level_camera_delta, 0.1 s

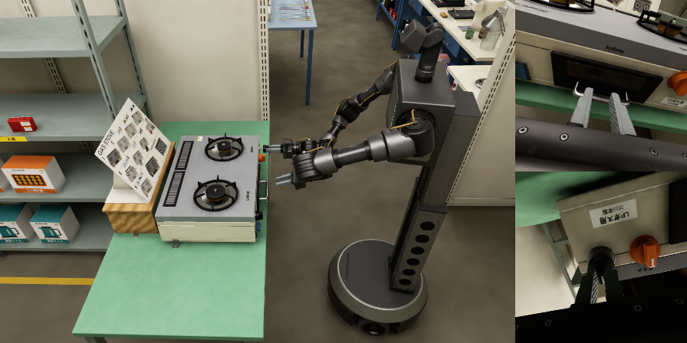R 15 1153 1512, -100 2 3, -3 -1 -100, 12. L 56 1154 1263, -94 33 5, 5 -1 100, 26. Base. Camera 2120, -2 65 76, 100 4 0

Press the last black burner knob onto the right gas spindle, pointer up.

R493500500500500500488 L500500500500500500500 B500500500
